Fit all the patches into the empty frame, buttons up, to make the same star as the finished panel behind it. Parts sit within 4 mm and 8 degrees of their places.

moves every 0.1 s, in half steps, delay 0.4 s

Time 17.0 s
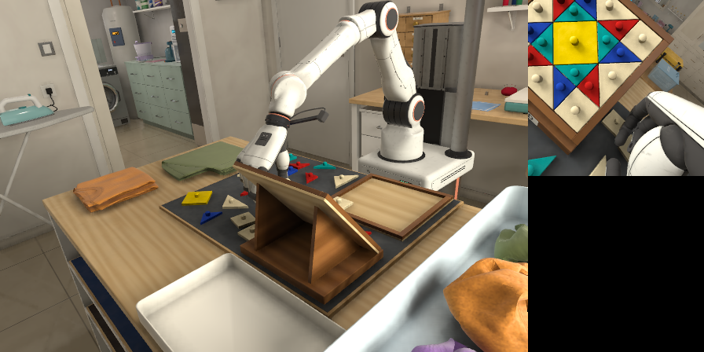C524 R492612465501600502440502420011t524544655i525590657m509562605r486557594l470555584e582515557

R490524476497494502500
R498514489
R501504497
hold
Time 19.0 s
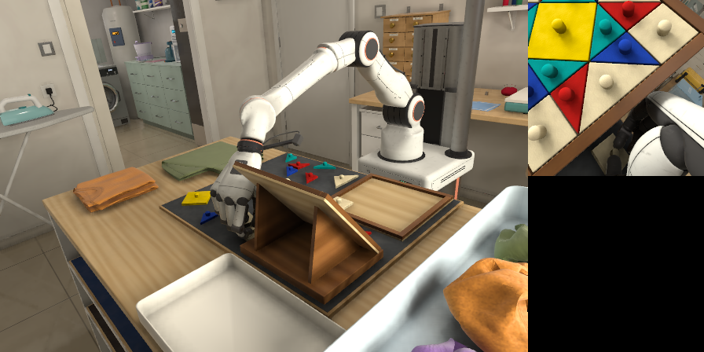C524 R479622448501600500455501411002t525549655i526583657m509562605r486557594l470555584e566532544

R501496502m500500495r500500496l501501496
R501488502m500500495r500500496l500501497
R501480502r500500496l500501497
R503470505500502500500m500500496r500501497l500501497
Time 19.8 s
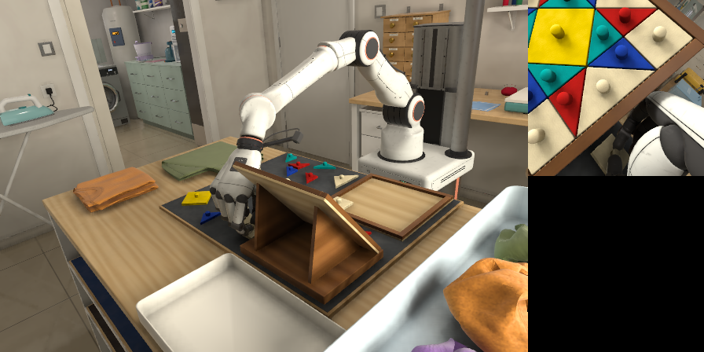C524 R480620448501600500455500411000t524550654i526580657m509561597r486557586l470557578e567531544

R551490565503532501500
R556498569503534501500
R559498567502534499500
R563500565502534499500
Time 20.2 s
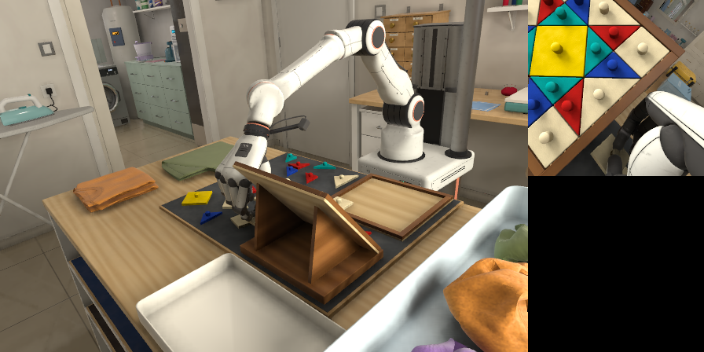C524 R484613454501600500446500416000t524550654i526580657m509562594r486559584l470558576e572524549

R564500562503536501500
R566498558504536500500
R567498553503534498500
R571500551503534498500
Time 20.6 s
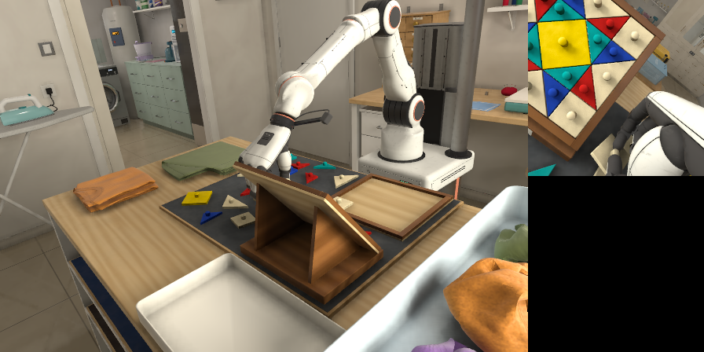C524 R496612468500600499426500432000t524550654i526580657m509562594r486559584l470558576e586513559

R570500549504534500500
R570498546504536500500
R573498542503536498500
R575500539503536498500
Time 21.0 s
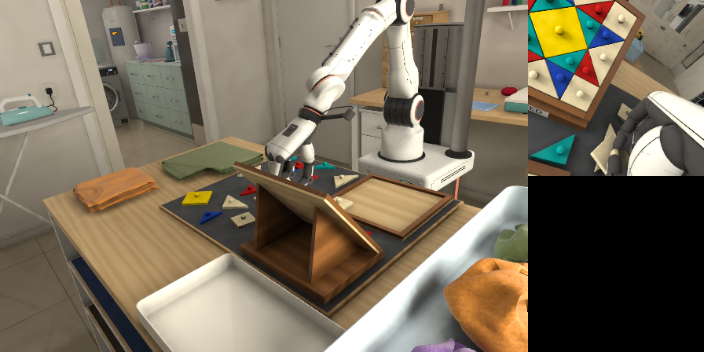C524 R510612480500600499411500454000t524550654i526580657m509562594r486559584l470558576e600506569

R576500536503534498500
R578500532503534498500
R582500530503536498500
R584500526503536498500
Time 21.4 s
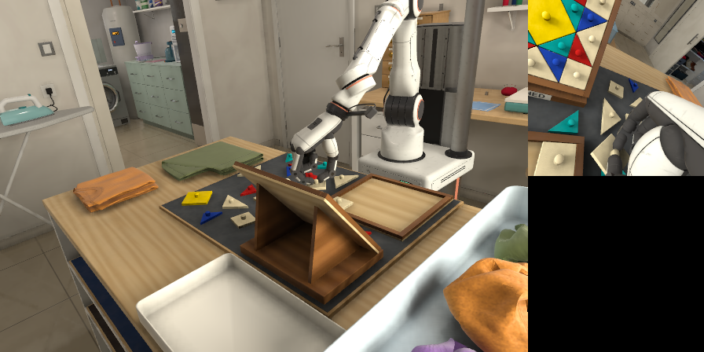C524 R526612489500600499402500479000t524550654i526580657m509562594r486559584l470558576e610504577

R585500523502534496500
R585500521502534496500
R586502518502534496500
R575506511502530496500
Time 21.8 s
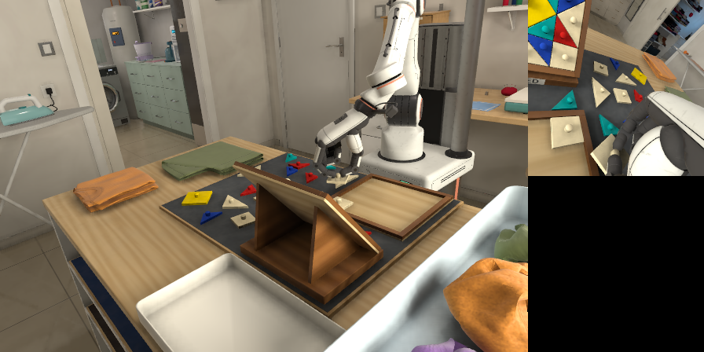C524 R543612496499600499400499506000t524550654i526580657m509562594r486559584l470558576e615503584

R559510508502524496500
R541510506502516496500
R523510503502508496500
hold
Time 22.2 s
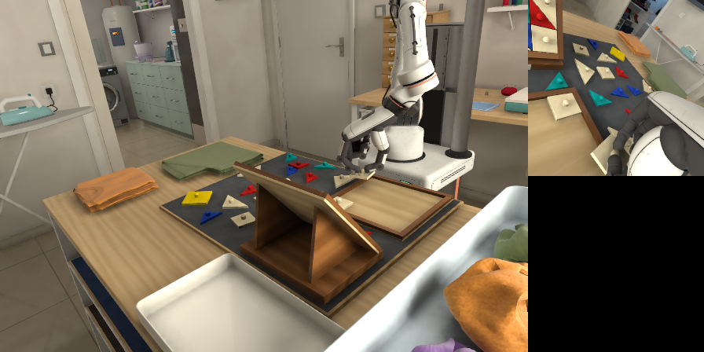C524 R561612500499600499405499530000t524550654i526580657m509562594r486559584l470558576e616503586

R503502501
hold
hold
R500510500501508497500
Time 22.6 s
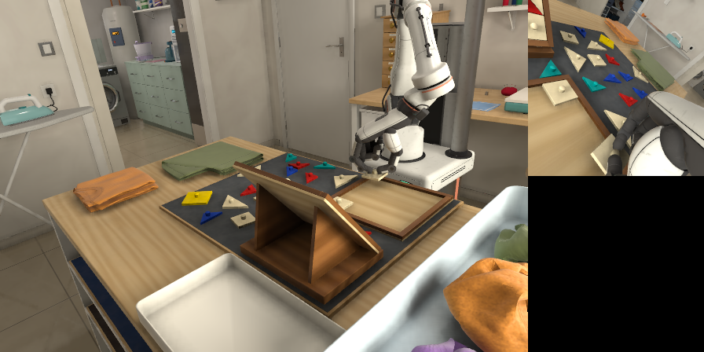C524 R568615500499600500408499540000t524550654i526580657m509562594r486559584l470558576e616503583

R502520499499516498500
R500524500499512498500
R501520502500504500500
R499514505
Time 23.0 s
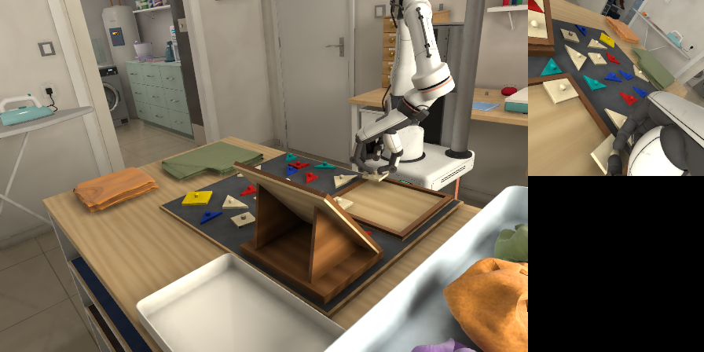C524 R568615500500600501409500540000t524550654i526580657m509562594r486559584l470558576e616503582

R500510507
R500504507
hold
hold
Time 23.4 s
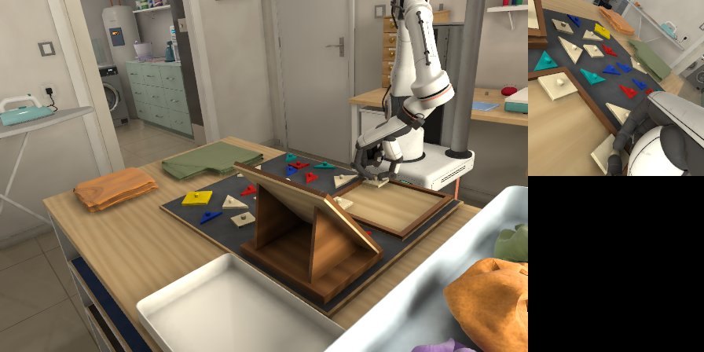C524 R569620500501600501412500547000t524550654i526580657m509562594r486559584l470558576e615503577

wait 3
R498500501
hold
Rt501502500
hold
hold
Rt500502499i500499499
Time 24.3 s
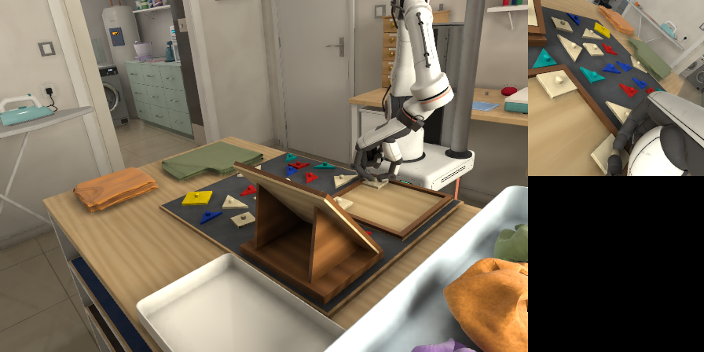C524 R569621501501600501412500547000t524550654i526580656m509562594r486559584l470558576e615503577

Rt500500499i500500499
R499498503t500499500i500501500
Rt500498500i500502500
Rt500498500i500502500
Rt500497500i499503500
Rt500495500i499507500m500500503r500499503l500499502
Rt500497500l500498506
hold
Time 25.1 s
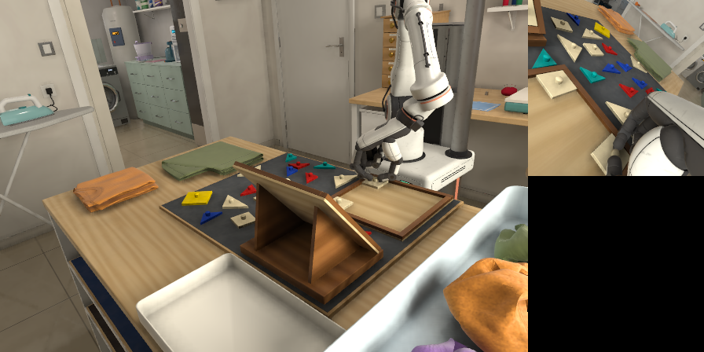C524 R569621501501600501412500547003t524548654i526582656m509562594r486559584l470558576e615503577

Rt501500500m499499508r500500503l501499505
hold
Rm500499505r500500503l501500502
R500494500m500501502r499500503
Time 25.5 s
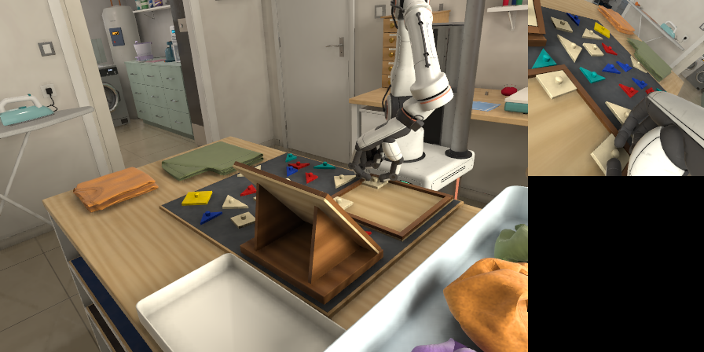C524 R569621501501600501412500547010t524544654i525588656m509562597r486558587l469557579e615503577

R501484502r499500503l500500501
R497474502r500500503
R492468502m500500501r500499502
R478468499500498500500
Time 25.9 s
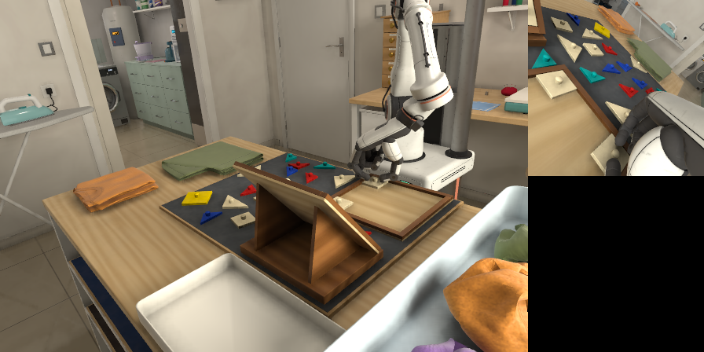C524 R569621501501600501412500547010t525544654i525590656m509561604r486558590l470556583e615503577

R460474496
R439484495500496500500
R416492493500494500500
R403496491498494501500
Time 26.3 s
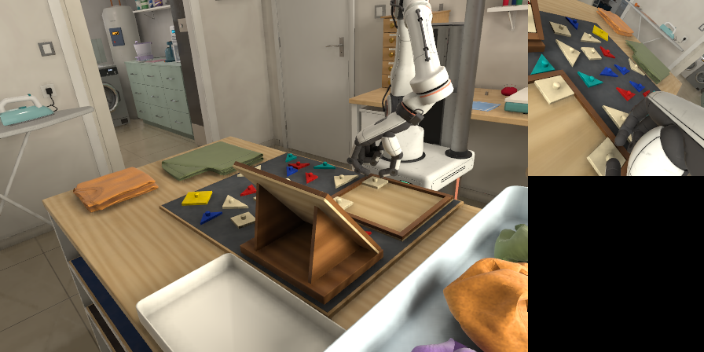C524 R568616501501600501412501547011t525544654i525590656m509562605r486558593l469555584e615503580

R398500490499494503500
R399500491499492503500
R400498490499492503500
R399498491498494504500
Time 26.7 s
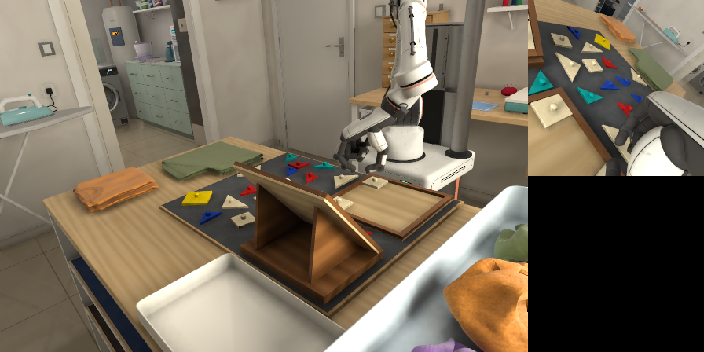C524 R556612500502600501410501544011t525544654i525590656m509561605r486557594l469555584e614503579

R399500489498494504500
R400498490498492504500
R400498490499492503500
R399498491500494504500
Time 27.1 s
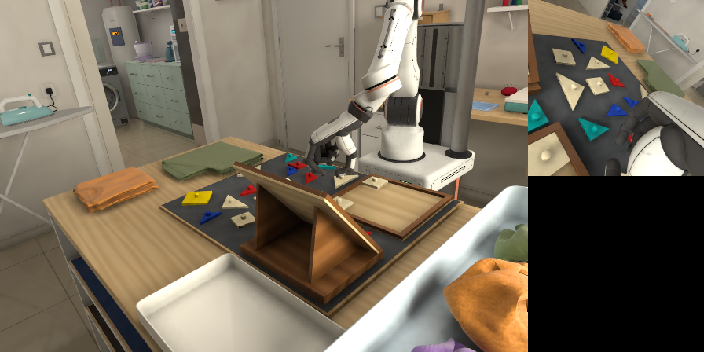C524 R534612498503600501408502539010t525544654i525590656m509561605r486557594l469555584e609504572

R400500490499494505500
R409506490498494504500
R428516493498494504500
R446524496
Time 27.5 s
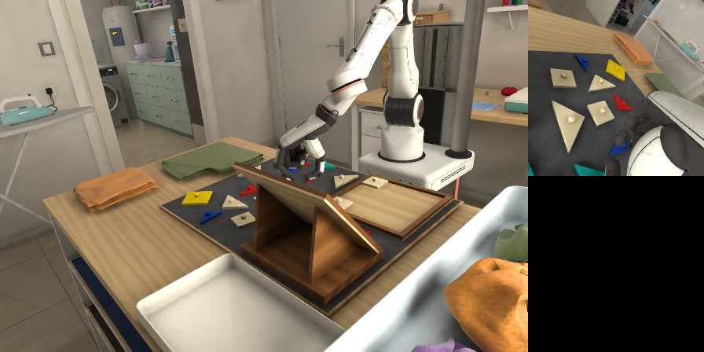C524 R512612496503600501406502534010t525544654i525590656m509561605r486557594l469555584e601507565

R468524498
R486518499
hold
hold
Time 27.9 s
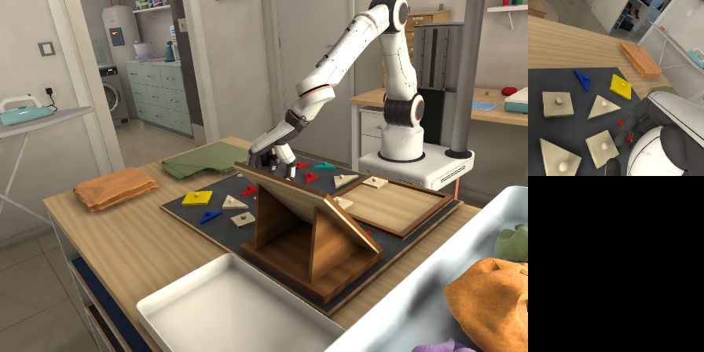C524 R493614494502600501405502530010t525544654i525590656m509561605r486557594l469555584e591511559

R502498499500498500500
hold
hold
hold
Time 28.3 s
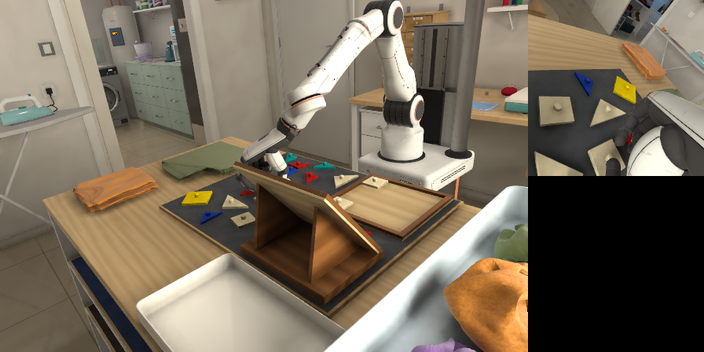C524 R488618493501600500404501529010t525544654i525590656m509561605r486557594l469555584e588513556

hold
hold
R502496503
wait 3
R501508502t500503500i500497500
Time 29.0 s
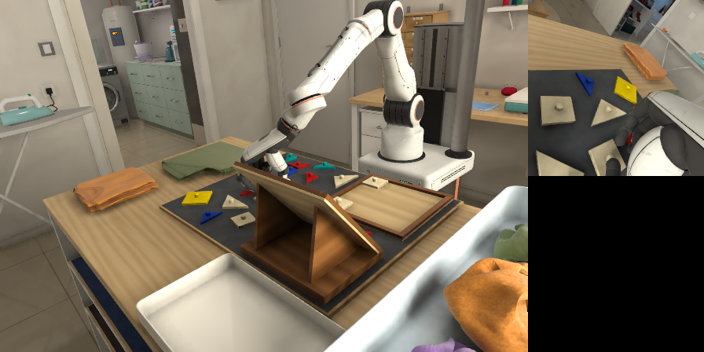C524 R488618493501600501404501529010t525544654i525590656m509561605r486557594l469555584e588513556

R502516503t500505500i501495500
R502520503
R502514503t500503500i501495500
Rt500502500i500495500
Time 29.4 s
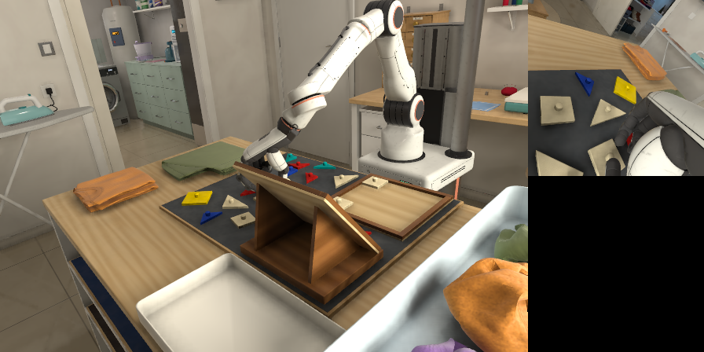C524 R488618493501600501404501529010t525544654i525590656m509561605r486557594l469555584e588513557

R501500502i500495500
Rt500503500i500495500
Rt500499500i500499500
Rt500501499i500498498m500500497r500501497l501500498
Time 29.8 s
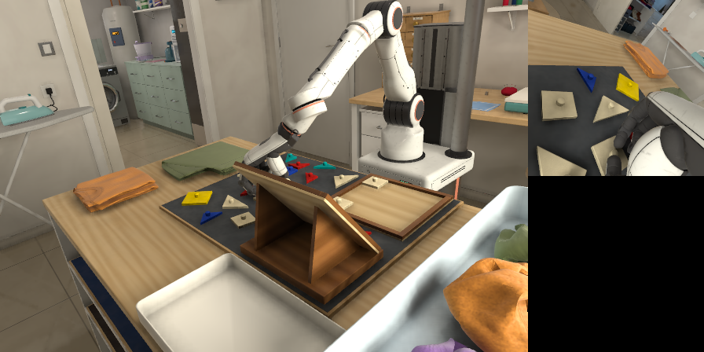C524 R489622493501600501404501528003t525548654i526585657m509561605r486557594l469555584e587514556

Rm500499495r500500496l501501496
Rt500504499i500497499r500500496
R501490502m500500495r500500496l501501496
R503480501m500500496r500500496l500501497
R506468499498500501500m500500496r500501496l500501497
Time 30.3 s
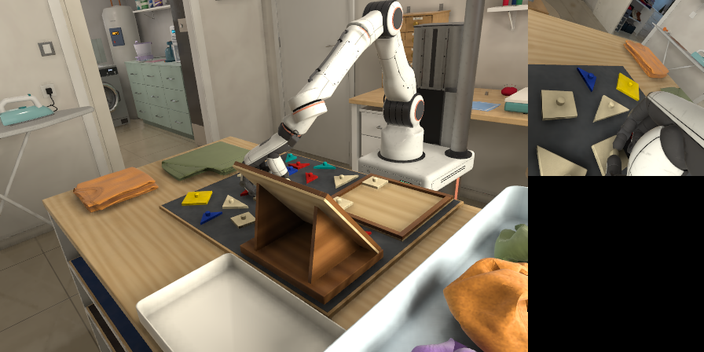C524 R489622493501600501404501529001t525549655i526581657m509561605r486557593l470555584e587514556

R511464495m500501497r500501497l500501497
R525466487
R543470474m500502498r500502498
R563480461502498499500
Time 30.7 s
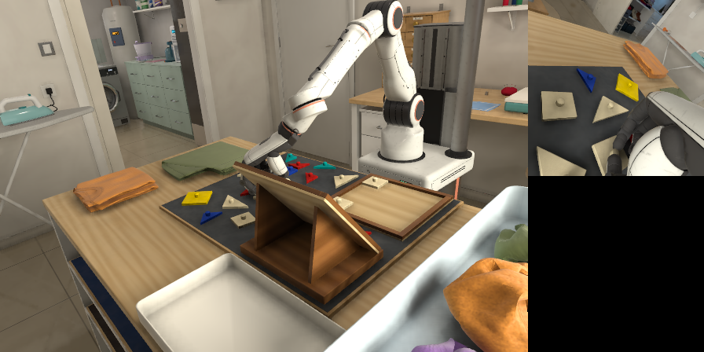C524 R489620493501600500404501529000t525550655i526581657m509561598r486557588l470557579e587513556

R579492452502496499500
R585498448500496500500
R584498449499496498500
R585498448499496498500
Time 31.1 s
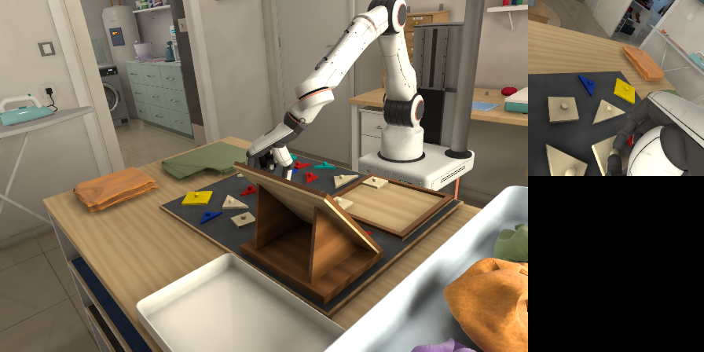C524 R494613490500600500404500529000t524550655i526581657m509562595r486558584l469558576e591511558

R584500449
R585498448501496497500
R584498449
R584498449499496498500
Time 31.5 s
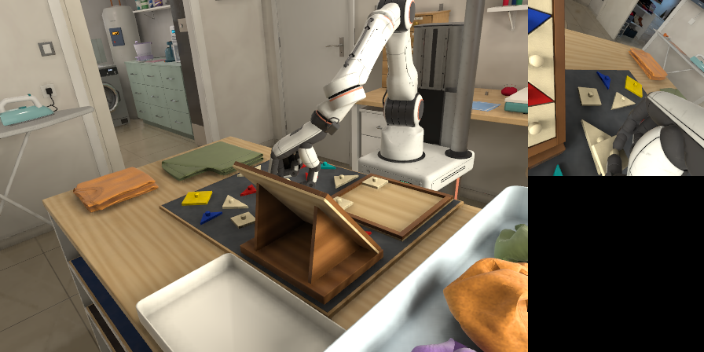C524 R511612479500600500403500526001t524550655i526581657m509563594r486560584l469558576e597510556

R584498449
R584500449499496498500
R585500448
R584498449501496497500
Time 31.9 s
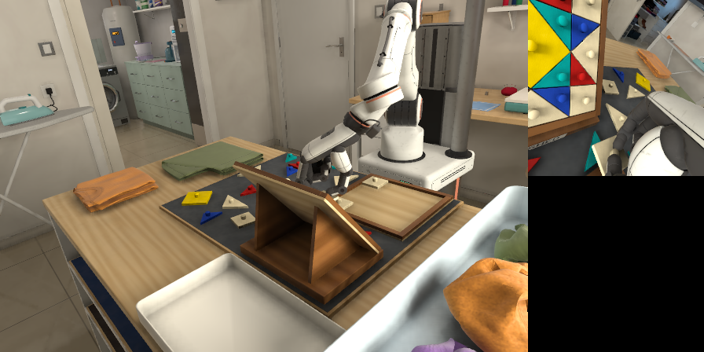C524 R529612467500600501403500524001t524550655i526581657m509563594r486560584l469558576e602511552

R580498451
R568502458499496498500
R555508467
R534510479
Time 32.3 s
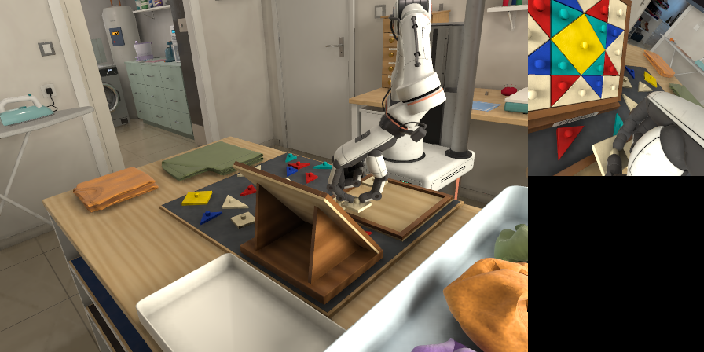C524 R548612455499600500402499522001t524550655i526581657m509563594r486560584l469558576e606513547

R519510489
R508504498
hold
R499498503
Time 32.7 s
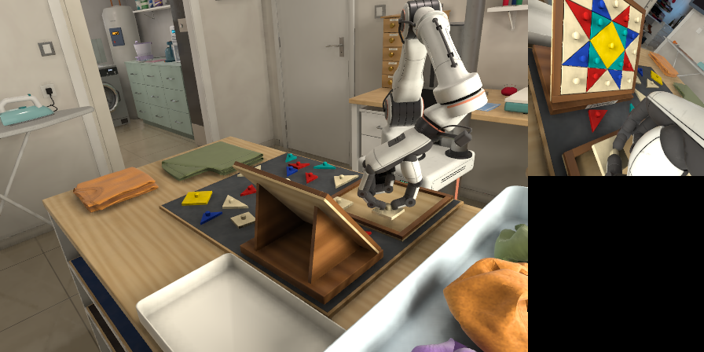C524 R563613445499600501402499520001t524550655i526581657m509563594r486560584l469558576e610516541

R499498503499500498500
hold
hold
R499508503500496500500
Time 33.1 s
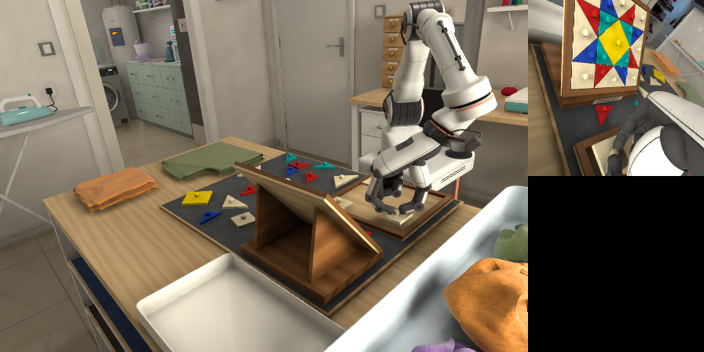C524 R565615444500600501402500520001t524550655i526581657m509563594r486560584l469558576e611517539

R499518503
R499522503500498500500
R499520503
R500516500
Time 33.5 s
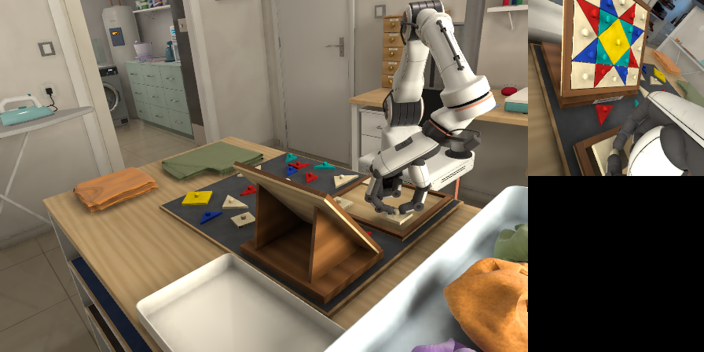C524 R565615444501600500402501520001t524550655i526581657m509563594r486560584l469558576e611516539

R500508496
R500500496
hold
hold
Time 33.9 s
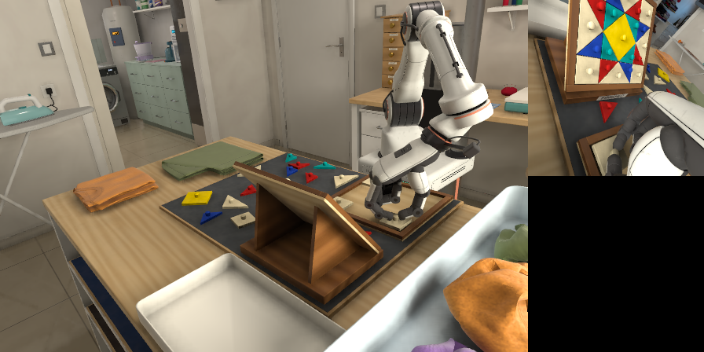C524 R565619444501600501402500518001t524550655i526581657m509563594r486560584l469558576e610517538

Rt500501499i500498499
Rt499500500i500499500
Rt500499500i500501500
Rt500498500i500502500
Rt500497500i499503500
Rt500497500i499503500
Rt500495500i499508500m500500503r500499503l500499502
Rt500497500i499508500m500501505r500497505l501497504
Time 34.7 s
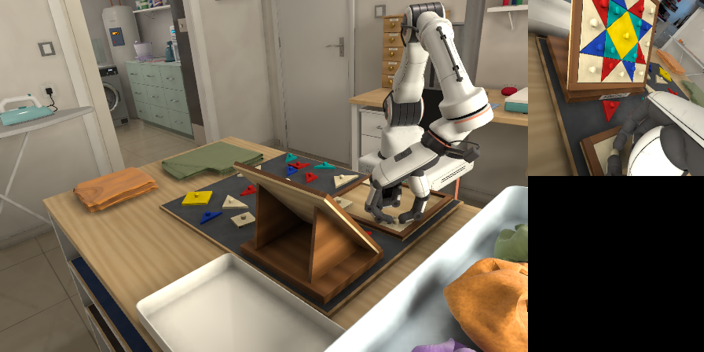C524 R565621443501600500402500518002t524549655i526582657m509563594r486560584l469558576e610518537

Ri499507499m500502505r500497505l501498504
Rm500499507r500498504l501498504
Ri500501500r500500503
Ri500498500m499498505r500500503l500500503
R499492503r500500503
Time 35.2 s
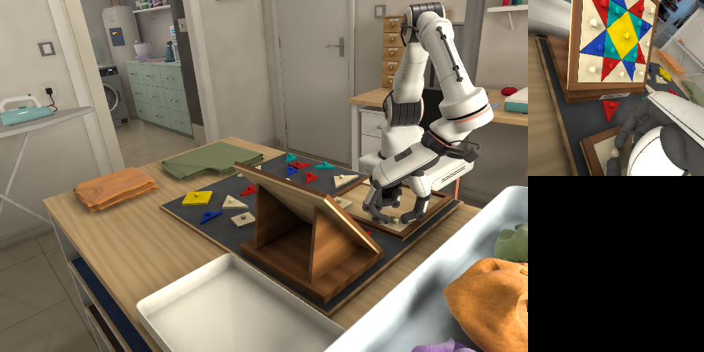C524 R565621443501600500402500518011t524544655i525589657m509563597r486558586l469556578e610518537

R499484503r499500502l500501502
R498474501m500500501r499501502
R497466502500502500500
R490466499500508500500
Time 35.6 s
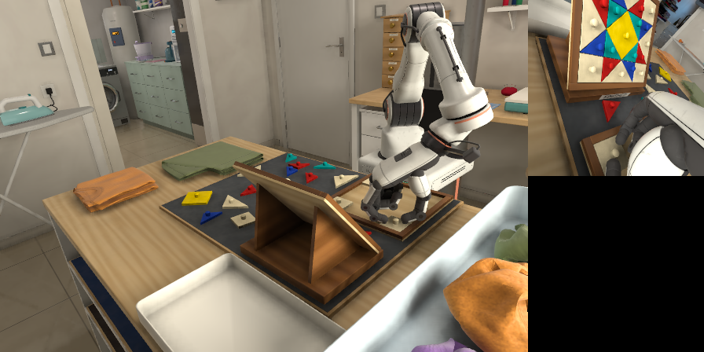C524 R565621443501600500402500518012t524544655i524592656m509562604r486556591l470555582e610518537

R480472498500516500500i500499500
R468484494500524500500
R457492491500532500500
R449498489500536500500
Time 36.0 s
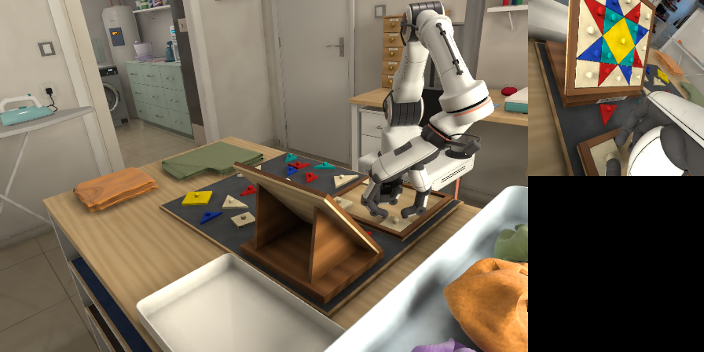C524 R564616443501600500402501518011t524544655i525591656m509561605r486557594l469556584e610517539

R449500489500536500500
R449500489500538500500
R449500489500538500500
R453506491500534500500
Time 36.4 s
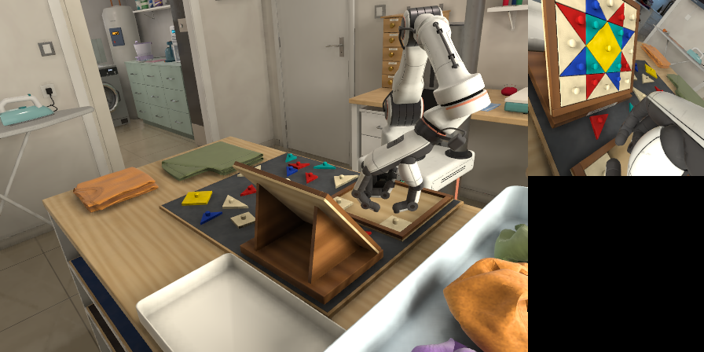C524 R558612441501600500406501535011t524544655i525591656m509561605r486557594l469556584e607521533

R461518493500528500500
R474524495500520500500
R483524499500512500500
R491516501501506502500
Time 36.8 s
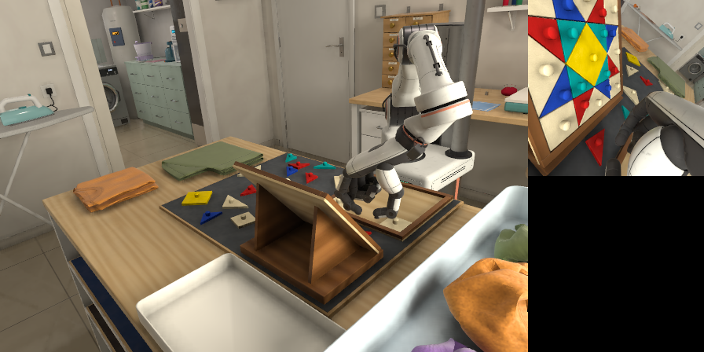C524 R547612438501600500420501560011t524544655i525591656m509561605r486557594l469556584e601532522

R498506501
hold
hold
hold
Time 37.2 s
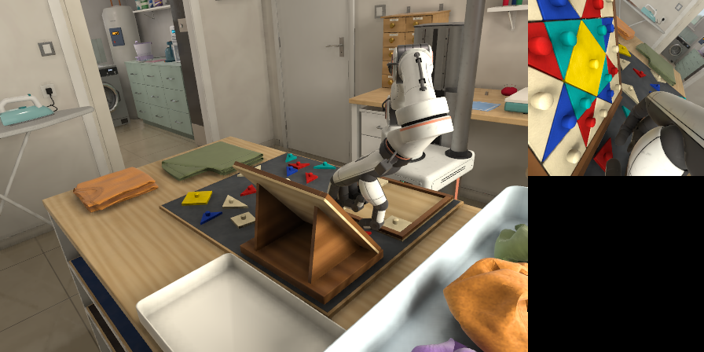C524 R540617437501600500431501572011t524544655i525591656m509561605r486557594l469556584e596542515

R502506503t500504500i500495500
R503516505497500499500
R503518505t500504500i500495500
R500512504t500503500i500495500
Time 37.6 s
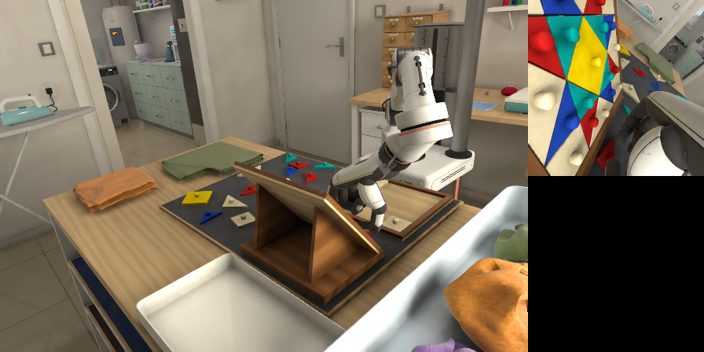C524 R540618437500600501432500573011t524544655i525591656m509561605r486557594l469556584e596543515

Ri501495500
R499500503t500502500i501495500
Rt500503500i501494500
Rt500504500i500494500
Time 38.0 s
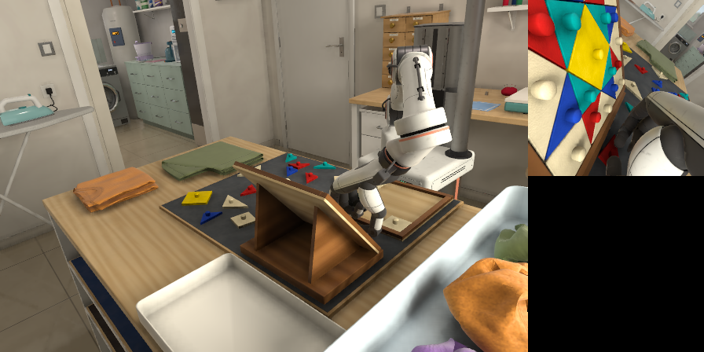C524 R541621437501600500432501573005t524548655i525586657m509561605r486557594l469556584e596542515

R501498502t501500499i500499499r500500499
Rt501502498i500498498m500500496r500500496l501500497
R501498502l501501496
R499488503t500504499i500496499m500500495r500500496
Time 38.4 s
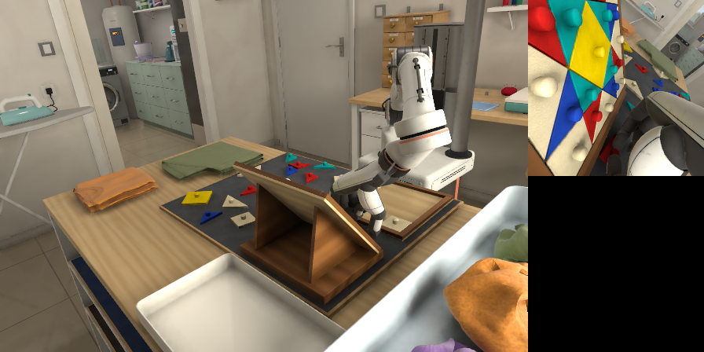C524 R540622437501600500432501573000t524550655i526581658m509562605r486557594l469556584e596543515

R500478504i501496499m500500495r500500496l501501496
R504468507r500501496
R511466510m500500496r500501496l500501497
R523466523500498500500m500501497r500501497l500501498
